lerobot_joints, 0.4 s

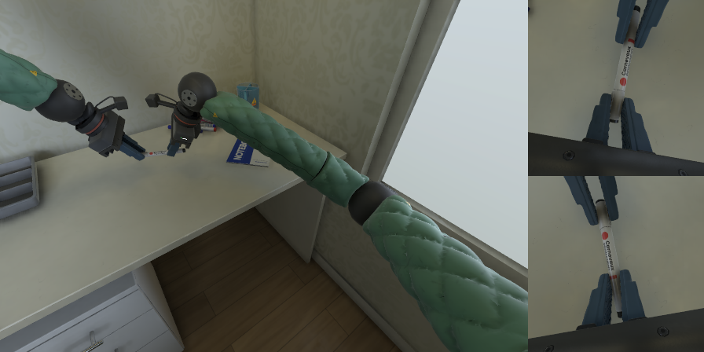R joints 66 -2 -62 93 -113 85 -32, 666 372 91, 1 54 -84, 90 36 24, 12. L joints -15 139 -14 124 -13 18 -92, 635 454 91, 37 -35 -86, -90 -36 -24, 14. Torso joints 460. Camera 144 19 478, 75 12 -65, 16 -99 0
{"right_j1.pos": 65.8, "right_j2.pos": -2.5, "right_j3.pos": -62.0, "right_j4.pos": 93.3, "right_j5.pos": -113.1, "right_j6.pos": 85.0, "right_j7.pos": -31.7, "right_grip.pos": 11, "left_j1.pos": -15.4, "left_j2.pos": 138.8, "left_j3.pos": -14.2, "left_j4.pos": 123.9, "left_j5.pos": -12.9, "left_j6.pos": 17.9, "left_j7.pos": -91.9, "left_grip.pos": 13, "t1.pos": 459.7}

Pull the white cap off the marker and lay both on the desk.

{"right_j1.pos": 65.8, "right_j2.pos": -2.4, "right_j3.pos": -62.0, "right_j4.pos": 93.4, "right_j5.pos": -113.2, "right_j6.pos": 85.0, "right_j7.pos": -31.5, "right_grip.pos": 0, "left_j1.pos": -13.6, "left_j2.pos": 137.6, "left_j3.pos": -16.3, "left_j4.pos": 123.5, "left_j5.pos": -13.8, "left_j6.pos": 19.2, "left_j7.pos": -92.7, "left_grip.pos": 0, "t1.pos": 459.7}
